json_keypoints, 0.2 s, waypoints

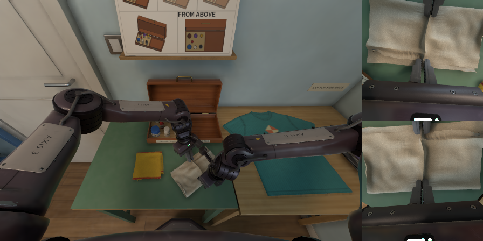R 345 -107 816, 19 16 -97, 63 -78 0, 2. L 434 -44 816, -27 -22 -94, -63 78 0, 6. Base. Head 0 48. Camera 132 -1 1431, 67 0 -74, 0 -100 0
{"right": {"points": [322.7, -125.8, 932.1, 338.3, -98.3, 815.7, 352.5, -115.7, 815.7]}, "left": {"points": [466.5, -18.2, 928.6, 426.2, -34.1, 816.0, 442.3, -54.1, 816.0]}, "base": [0.0, 0.0, 0.000], "head": [0.000, 0.838]}

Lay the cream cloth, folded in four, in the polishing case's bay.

{"right": {"points": [323.9, -125.1, 929.5, 338.6, -96.8, 813.1, 354.2, -116.0, 813.1]}, "left": {"points": [467.0, -17.1, 925.2, 426.2, -31.7, 812.5, 443.4, -52.9, 812.3]}, "base": [0.0, -0.1, 0.000]}
